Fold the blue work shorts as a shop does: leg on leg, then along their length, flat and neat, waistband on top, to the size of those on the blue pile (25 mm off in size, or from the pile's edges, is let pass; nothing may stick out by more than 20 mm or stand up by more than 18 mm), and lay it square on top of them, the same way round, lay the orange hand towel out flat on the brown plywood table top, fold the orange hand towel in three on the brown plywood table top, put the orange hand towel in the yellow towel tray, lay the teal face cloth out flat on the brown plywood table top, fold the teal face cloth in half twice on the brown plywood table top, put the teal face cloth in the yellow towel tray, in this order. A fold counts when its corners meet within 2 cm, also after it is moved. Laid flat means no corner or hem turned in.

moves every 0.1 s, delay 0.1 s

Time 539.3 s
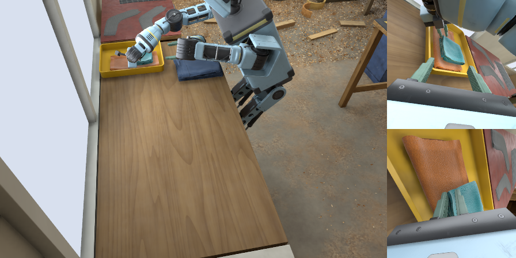C549 R401787641471568567497429571017e471730655 L460767633412537531513455588077e491708552

R501496497500500500505
R503494494
R503493493
R502495495
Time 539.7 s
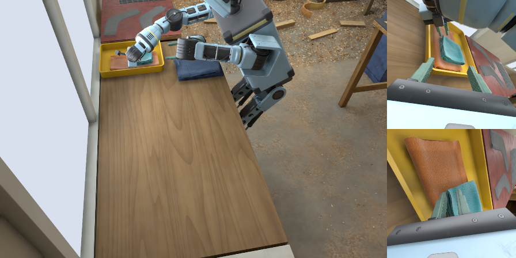C549 R402785639471568567497429571022e471729655 L460767633412537531513455588077e491708552

hold
hold
hold
R501497500496500499503
R502492501492501498509
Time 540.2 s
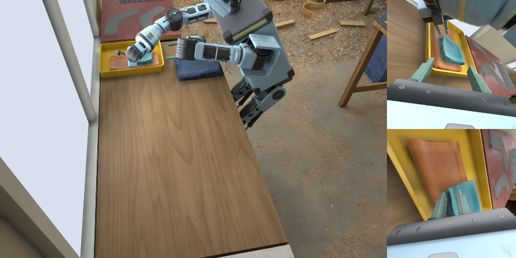C549 R402784638471569567497430571022e471728654 L460767633412537531513455588077e491708553

R503488503489503497500
R505486503486503496506
R506486503484503495500
R507488503483503494506
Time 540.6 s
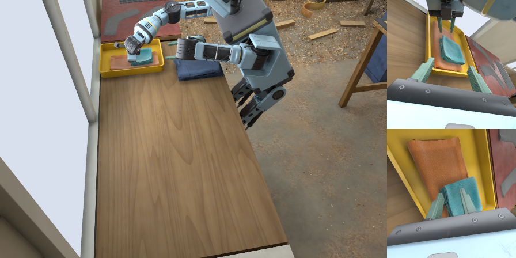C549 R404778639477581554496444583037e468722664 L460767633412537531513455588077e491708552

R509490504484503494500
R510491506485502493507
R512491507484502493500
R513492508484502493507
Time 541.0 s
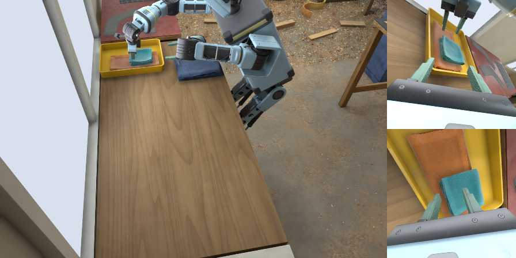C549 R408774641487593533495466594050e466718678 L460767633412537531513455588077e491708552

R515493509485502493500
R516495509485502493503
R514496508488501494500
R510498506491501496500
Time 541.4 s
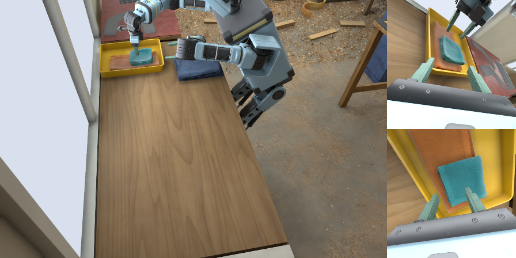C549 R414771645497599511496489599060e467718695 L460767633412537531513455588077e491708552

R506499503
R502500501499500499500
hold
hold
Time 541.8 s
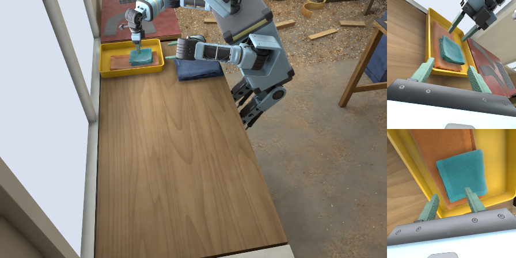C549 R416771646499600505496495600060e468719700 L460767633412537531513455588077e491708552

R503495503500500500503 L502496495499499497503
R507489507500500500511 L504491488499498494507
R511483512 L506486480498497490500
R514480515500500500507 L508483474498497488505e510476470
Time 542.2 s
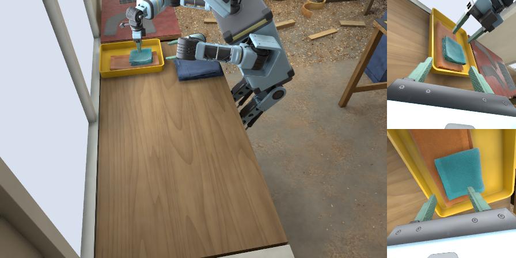C549 R418768648499600505495495600071e469717702 L461765630414543529508455589084e492705550

R515477516 L509481472498497487500e514472470
R515477516500500499507 L510481473498497486505e516474470
R515477516 L510481472498496486500e518475470
R515476516500500500507 L509480472498496487505
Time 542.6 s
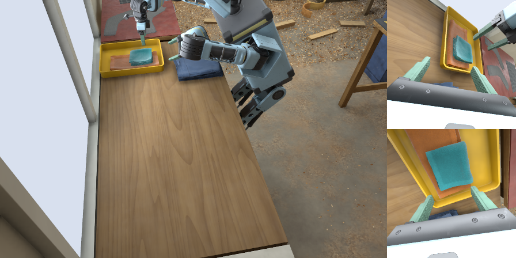C549 R425758655500600505495495600085e472714711 L465757618423560523495458591094e497695537

R515477516 L510481472497497487500
R515478516500501499507 L510481472497497486504
R514477516 L509480472498496486500e522484475
R514477516500500500507 L509480473498496486505e522485476
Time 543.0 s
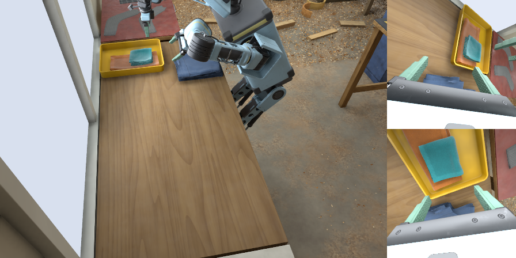C549 R432748662500600505496495600099e476710719 L469748605436575517482464591103e506686524

R515477516e513482515 L510481473498496487500e521489478
R515478516501500500504e513482514 L511481473498497487500
R512481513e510487510 L509484478498498489500e512502483
R508487509e508490507 L506489485498498492500e503509488
